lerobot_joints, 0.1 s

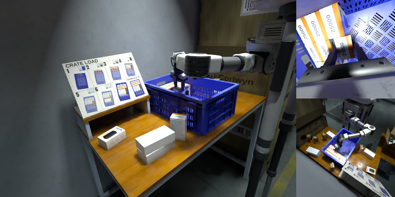R joints -80 96 90 122 83 74 48, 663 98 956, 15 -17 -97, -99 -2 -15, 52. Torso joints 673. Base. Camera -55 861 1327, 76 -53 -39, -60 -80 -9
{"j1.pos": -80.2, "j2.pos": 96.2, "j3.pos": 90.2, "j4.pos": 121.9, "j5.pos": 83.4, "j6.pos": 73.6, "j7.pos": 48.4, "grip.pos": 48, "t1.pos": 673.4, "forward.pos": 0.0, "left.pos": 0.0, "turn_left.pos": 0.0}

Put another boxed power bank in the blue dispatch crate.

{"j1.pos": -80.4, "j2.pos": 98.8, "j3.pos": 86.6, "j4.pos": 121.3, "j5.pos": 79.3, "j6.pos": 76.5, "j7.pos": 48.9, "grip.pos": 48, "t1.pos": 673.4, "forward.pos": -0.1, "left.pos": 0.1, "turn_left.pos": 0.0}
